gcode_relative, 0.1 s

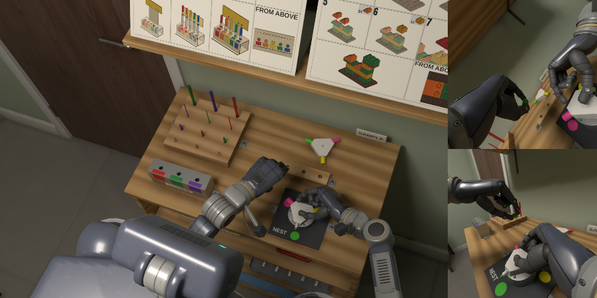R 457 -52 62, -19 76 -62, 83 46 31, 10, tips 18 29 123, 15 65 126, 7 43 74, -10 40 66, -22 39 60. L 496 19 135, 58 -8 -81, -69 48 -54, 1, tips 15 -35 124, 16 -59 125, 7 -44 67, -10 -41 59, -22 -41 54. Base. Camera -105 -265 1445, 41 30 -86, 38 -91 -14

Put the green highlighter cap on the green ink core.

T1 G91 G1 X0.0 Y0.0 Z0.0 A0.0 B0.0 C0.0 S35.4
T2 G91 G1 X-11.1 Y-6.0 Z-2.4 A2.6 B-0.6 C-2.9 S0.0
